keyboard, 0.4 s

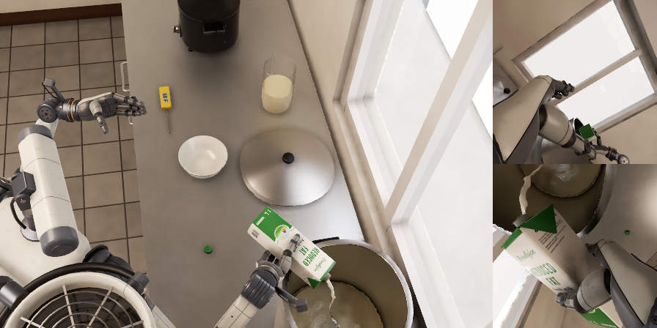R 170 1376 715, 44 -1 90, -7 100 5, 61, tips 21 12 125, 20 89 125, 3 88 125, -13 87 122, -28 89 109. L -271 1249 1010, 70 -16 -70, -70 3 -71, 96, tips 15 12 123, 21 -106 124, 4 -106 125, -13 -107 122, -28 -104 102. Camera 1764, 3 82 57, 100 -4 0

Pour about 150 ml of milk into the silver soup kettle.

R> f7 k3 l5 x15
